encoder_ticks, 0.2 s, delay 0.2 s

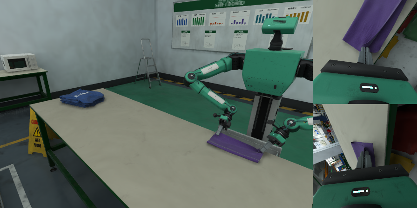R joints 71 31 -124 118 -4 -83 28, 519 -120 823, 82 2 -57, -57 -2 -82, 2. L joints 65 53 -107 120 14 -39 -149, 512 149 827, 54 -42 -73, -83 -41 -37, 2. Torso joints 687. Base. Camera 1565 293 1459, -68 -64 -37, -69 73 0
2858,2404,634,3396,2001,1105,2369,2,2783,2653,835,3411,2210,1600,355,2,687,0,0,2048

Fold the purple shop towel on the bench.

2856,2404,632,3396,1996,1102,2371,3,2798,2652,817,3413,2214,1605,321,0,687,0,0,2048
